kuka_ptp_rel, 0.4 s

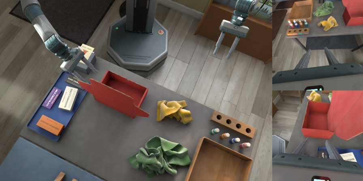R joints 85 58 -88 98 -72 53 -32, 675 -243 93, 27 59 -76, 91 -42 0, 72. L joints 111 94 -97 131 -98 65 26, 517 446 185, 62 -17 -77, -26 -97 0, 60. Torso joints 561. Base. Camera 1161 -14 1224, -36 2 -93, -7 100 5

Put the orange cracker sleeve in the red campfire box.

R: PTP_REL {A1 -0.27, A2 0.06, A3 0.10, A4 -0.42, A5 0.41, A6 0.02, A7 -0.63}
L: PTP_REL {A1 -0.01, A2 -0.49, A3 0.02, A4 0.08, A5 -0.25, A6 0.21, A7 0.55}
SET_base({forward 5.5, left -13.9, turn_left 0.27})
